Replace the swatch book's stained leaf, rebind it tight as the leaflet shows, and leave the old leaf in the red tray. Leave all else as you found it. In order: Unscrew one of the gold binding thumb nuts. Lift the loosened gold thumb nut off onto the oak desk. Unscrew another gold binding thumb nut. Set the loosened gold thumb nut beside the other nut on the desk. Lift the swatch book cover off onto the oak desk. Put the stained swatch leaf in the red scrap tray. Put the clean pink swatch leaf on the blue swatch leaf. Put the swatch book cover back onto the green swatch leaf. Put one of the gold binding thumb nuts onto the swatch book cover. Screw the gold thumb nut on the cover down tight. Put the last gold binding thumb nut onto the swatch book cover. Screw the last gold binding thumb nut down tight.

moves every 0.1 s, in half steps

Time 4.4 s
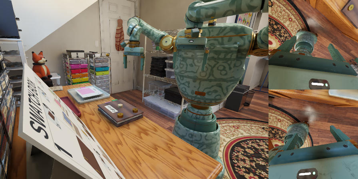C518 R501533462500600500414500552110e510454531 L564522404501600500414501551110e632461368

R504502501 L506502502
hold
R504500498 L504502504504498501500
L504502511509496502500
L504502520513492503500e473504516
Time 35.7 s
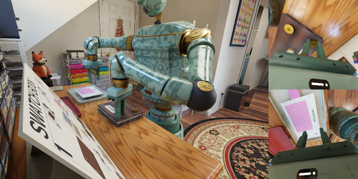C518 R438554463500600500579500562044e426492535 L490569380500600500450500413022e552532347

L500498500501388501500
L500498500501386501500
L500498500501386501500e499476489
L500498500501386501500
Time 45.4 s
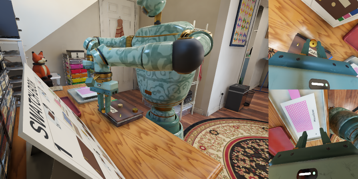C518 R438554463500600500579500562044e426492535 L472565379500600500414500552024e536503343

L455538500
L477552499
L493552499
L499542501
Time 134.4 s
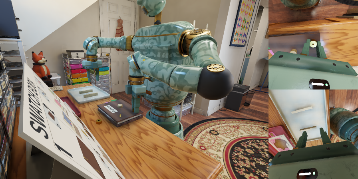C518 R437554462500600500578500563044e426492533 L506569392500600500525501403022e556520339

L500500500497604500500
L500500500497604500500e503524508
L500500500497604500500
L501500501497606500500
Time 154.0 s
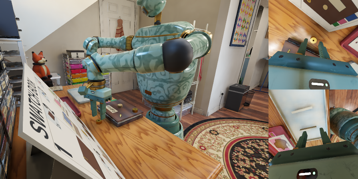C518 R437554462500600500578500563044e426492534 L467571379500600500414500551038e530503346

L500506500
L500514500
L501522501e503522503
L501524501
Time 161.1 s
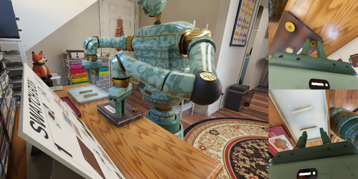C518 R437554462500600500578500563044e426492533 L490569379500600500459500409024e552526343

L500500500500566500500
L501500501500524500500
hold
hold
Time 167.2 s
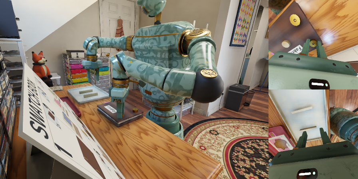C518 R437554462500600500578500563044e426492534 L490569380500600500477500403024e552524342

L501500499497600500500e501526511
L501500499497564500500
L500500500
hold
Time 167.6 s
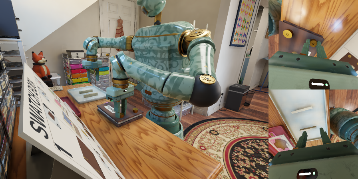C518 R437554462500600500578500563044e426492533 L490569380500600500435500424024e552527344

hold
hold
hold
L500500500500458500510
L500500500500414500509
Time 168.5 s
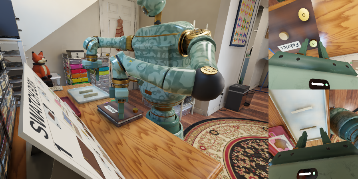C518 R437554462500600500578500563044e426492533 L490569379500600500528500404033e551522341

L501500501501394501500
L500498500501394501500
L500498500503394500500
L500498500501394499500
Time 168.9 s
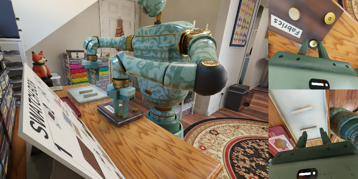C518 R437554462500600500578500563044e426492533 L490569379500600500588500452033e551517340

L501498501500392500500
L501498501501392501500
L501500501501394501500e498488496
L500500500501394501500
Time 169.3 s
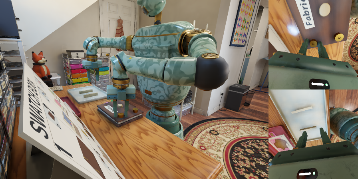C518 R437554462500600500578500563044e426492533 L490569379500600500596501528033e551513339

L500500500503394500500
L500496500503394500500
L501498501501394499500
L501498501500394500500
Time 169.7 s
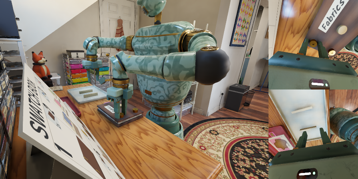C518 R437554462500600500578500563044e426492533 L490569379500600500548500588033e550509338

L500498500501394501500
L500500500501394501500
L500500500501394501500
L501498501501394501500e497488500
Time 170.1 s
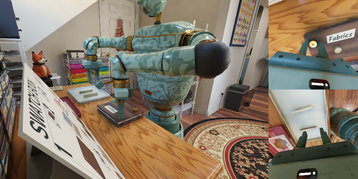C518 R437554462500600500578500563044e426492533 L490569379499600500472500596033e549505338

L501498501503392500500
L501498501503400500500
L499498501500438500500
L500500500500478500500
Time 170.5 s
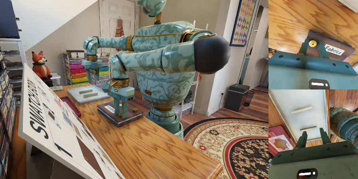C518 R437554462500600500578500563044e426492533 L490569379500600500424500565033e548502337

hold
hold
L501498501500500500500
L501498501500500500467
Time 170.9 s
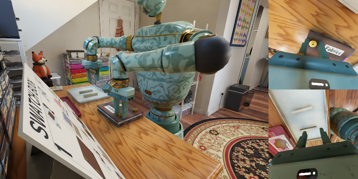C518 R437554462500600500578500563044e426492533 L490569379500600500424500565032e548502337

hold
hold
hold
L500498500500508500500
L500500500500544500500
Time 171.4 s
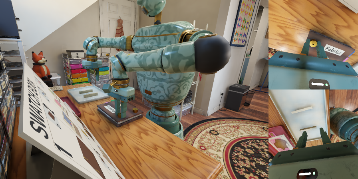C518 R437554462500600500578500563044e426492533 L490569379500600500426500567024e548502337

L500500500499582501500
L501500501497602500500
L501500501499606499500
L501500501499606499500
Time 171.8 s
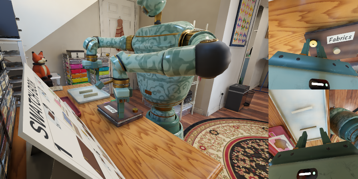C518 R437554462500600500578500563044e426492533 L490569379500600500484500599024e549505338

L500500500499606499500e503524503
L500500500497606500500
L500500500497606500500
L500500500497608500500
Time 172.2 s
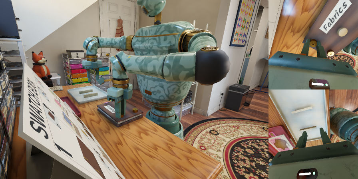C518 R437554462500600500578500563044e426492534 L490569379500600500558500581024e550509338

L500500500497608500500
L500500500497606500500
L500500500499606501500
L500500500499606501500e506526505
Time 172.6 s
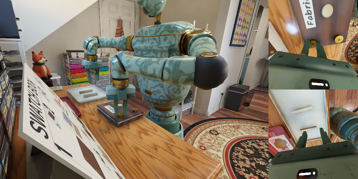C518 R437554462500600500578500563044e426492534 L490569379500600500597500526024e550513339

L500500500499606501500
L500500500497608500500
L500500500497608500500
L500500500499606501500
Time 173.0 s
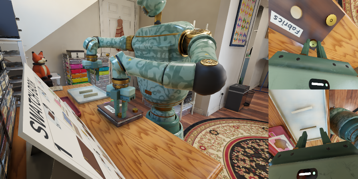C518 R437554462500600500578500563044e426492533 L490569379500600500586500449024e551517340

L500500500500606500500
L503500500500606500500e503526508
L503500500497606500500
L501500501497606500500
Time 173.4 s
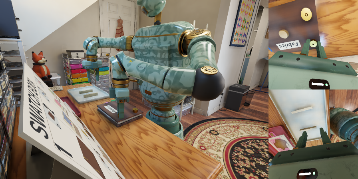C518 R437554462500600500578500563044e426492534 L490569379500600500516500401024e551522341

L501500501499608499500
L501500501499608499500
L500500500499600499500e504526511
L500500500500562500500
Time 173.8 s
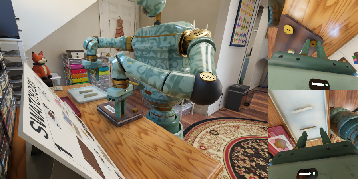C518 R437554462500600500578500563044e426492533 L490569379500600500443500418023e552526343

L500500500500522500500
hold
hold
L501500501500456500510
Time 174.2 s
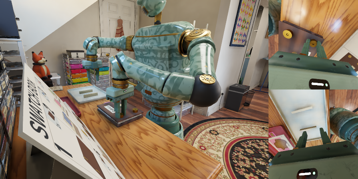C518 R437554462500600500578500563044e426492533 L490569379500600500435500424023e552527344

L500500500500414500500
L500500500501396501500
L500498500501394501500
L501498501501392501500
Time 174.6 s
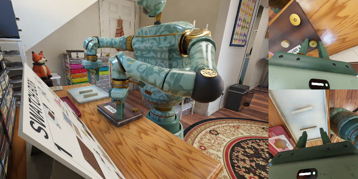C518 R437554462500600500578500563044e426492533 L490570379500600500498500400033e552523342

L501498501500392500500e498482493
L501500501500394500500
L500500500501394501500
L500498500501394501500
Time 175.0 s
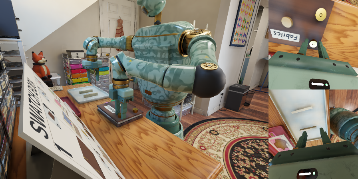C518 R437554462500600500578500563044e426492533 L490570379500600500570500428033e551519340

L501498501501394501500
L501498501501394501500
L500498500503392500500
L500498500503392500500
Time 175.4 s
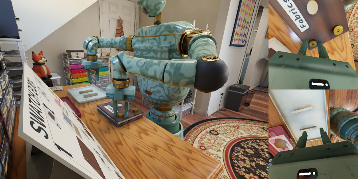C518 R437554462500600500578500563044e426492533 L490570379499600500600501499033e551514339

L500498500500394500500e496486499
L501500501500394500500
L501500501501394501500
L501500501503394500500
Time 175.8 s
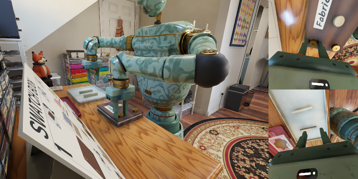C518 R437554462500600500578500563044e426492533 L490570379500600499578501563033e550510338

L500498500503394500500
L500498500501394501500
L500498500501394501500
L501498501501394501500
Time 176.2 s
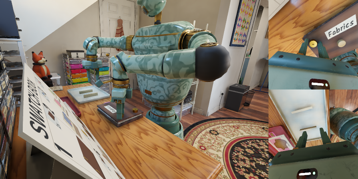C518 R437554462500600500578500563044e426492533 L490570379499600500501500600033e549506338

L501498501503394500500
L501498501503394500500
L500500500500400500500
L500498500500436500500
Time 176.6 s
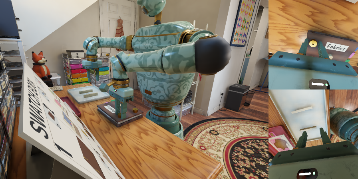C518 R437554462500600500578500563044e426492533 L490570379500600500431500573033e548502338

hold
hold
L501500501500500500500
L501500501500500500466
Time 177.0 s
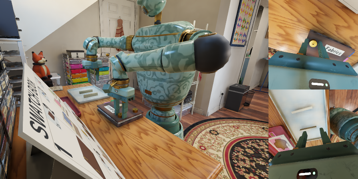C518 R437554462500600500578500563044e426492533 L490570379500600500424500565033e548501338

hold
L500498500
hold
L500498500500524500500
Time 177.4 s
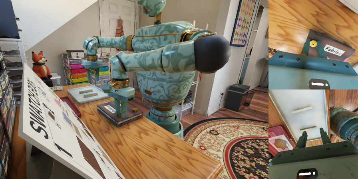C518 R437554462500600500578500563044e426492533 L490570379500600500425500566023e548501338

L500498500500568500500e504520501
L500500500499598501500
L501500501499608501500
L501500501497610500500
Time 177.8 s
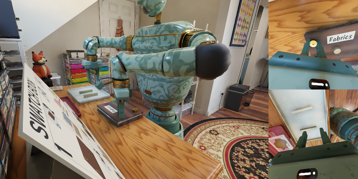C518 R437554462500600500578500563044e426492533 L490570379500600500486500599022e549505338

L501500501497612500500
L501500501499612499500
L501500501497610500500
L501500501497610500500
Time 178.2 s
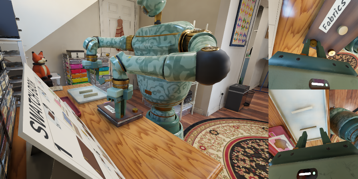C518 R437554462500600500578500563044e426492533 L490570379500600501554500584022e550509338

L501500501497612500500e502524504
L501500501497612500500
L501500501497610500500
L501500501497610500500
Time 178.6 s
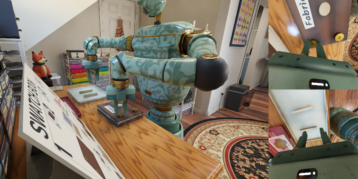C518 R437554462500600500578500563044e426492533 L490570379500600501600500508022e550513339

L501500501497610500500
L501500501497610500500
L501500501497612500500e503526508
L501500501497612500500
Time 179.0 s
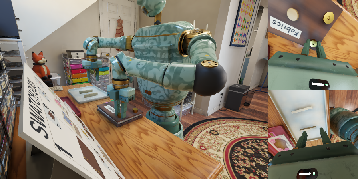C518 R437554462500600500578500563044e426492534 L490570379500600500574500432022e551517340

L501500501499610499500
L501500501499596499500
L501502501500572500500
L501502501500554500500
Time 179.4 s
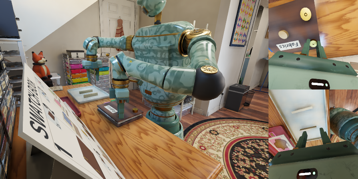C518 R437554462500600500578500563044e426492533 L490570379500600500520500402022e552521341

L503502500499548499500
L503502500499546499500
L501504499497546500500
L501504499497548500500e502518507
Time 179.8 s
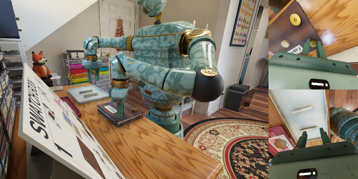C518 R437554462500600500578500563044e426492533 L490570380500600500485500401022e552523342

L501502499499548499500
L501502499499546499500
L501502499499546499500
L501502499497546500500
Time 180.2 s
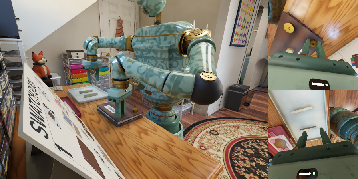C518 R437554462500600500578500563044e426492533 L490570380500600500452500412022e552525343

L501502499497546500500
L501502499499538499500
hold
hold
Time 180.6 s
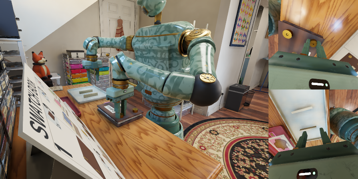C518 R437554462500600500578500563044e426492533 L490570380500600500435500424022e552527344

hold
L501502499500500500511
hold
hold
hold
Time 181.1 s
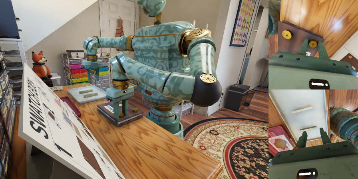C518 R437554462500600500578500563044e426492533 L490570379500600501435500424033e552527344

L501500501499476501500
L501500501500436500500
L500500500500406500500e497486495
L499500501500394500500
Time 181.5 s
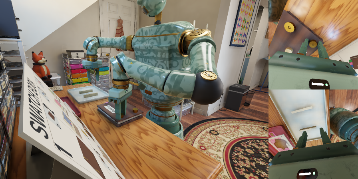C518 R437554462499600500578500563044e426492533 L490570379500600500469500405033e552525343

L499500501501392501500
L500500500501392501500
L500500500501394501500
L500500500500394500500
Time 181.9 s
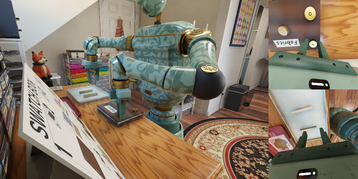C518 R437554462500600500578500563044e426492533 L490570379500600500546500411033e551520341

L501500501500416500500
L501500501500458500500
hold
hold
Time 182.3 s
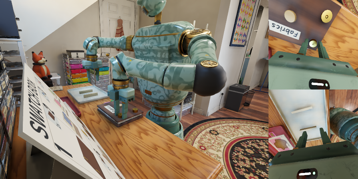C518 R437554462500600500578500563044e426492533 L490570379500600500576500435033e551518340

hold
L501500501501500501467
hold
L500500503500500500500
hold
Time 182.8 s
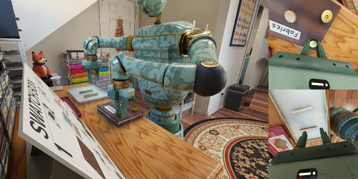C518 R437554462500600500578500563044e426492533 L490570379500600500576500435022e551518340

hold
hold
L501500501500520500500
L501500501500540500500
L500500500500548500500e502516504
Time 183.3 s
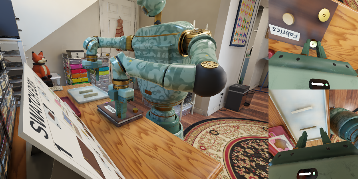C518 R437554462500600500578500563044e426492533 L490570379500600500567500425022e551518340

L500500500500546500500
L501498501500494500500
hold
hold
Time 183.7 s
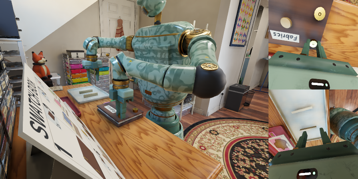C518 R437554462500600500578500563044e426492533 L490570380500600500561500421022e551519340

hold
hold
L500498500500498500516
hold
hold
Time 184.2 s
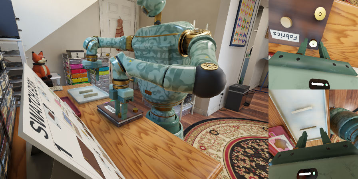C518 R437554462500600500578500563044e426492533 L490570379500600500562500422038e551519340

L500500500
hold
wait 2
L501492501
L503482500
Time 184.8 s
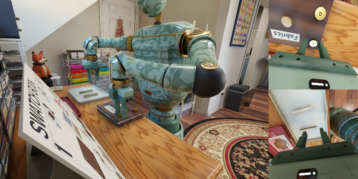C518 R437554462500600500578500563044e426492533 L490569379500600500562500422038e551519340

L510468495
L519460493
L533452489
L546446484500498500522
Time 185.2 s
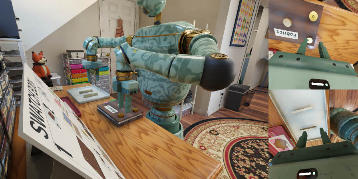C518 R437554462500600500578500563044e426492533 L495560378500600500562500422040e554513338

L560446478
L571448474
L576450474
L574452474
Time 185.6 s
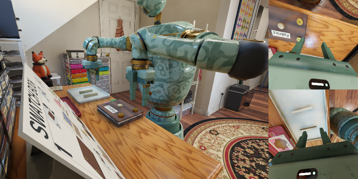C518 R437554462500600500578500563044e426492534 L510549373499600500563501422060e568504334

L565460478
L554468481
L539476486
L526484491
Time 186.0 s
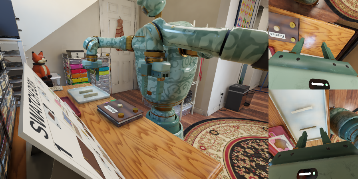C518 R437554462500600500578500563044e426492534 L520543369499600500563501422060e582499333

L514492496
hold
hold
hold
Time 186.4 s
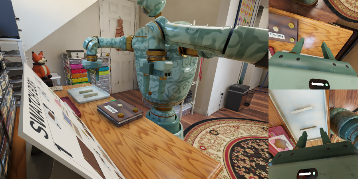C518 R437554462500600500578500563044e426492533 L521543369500600500563500422060e584498333

hold
hold
hold
hold
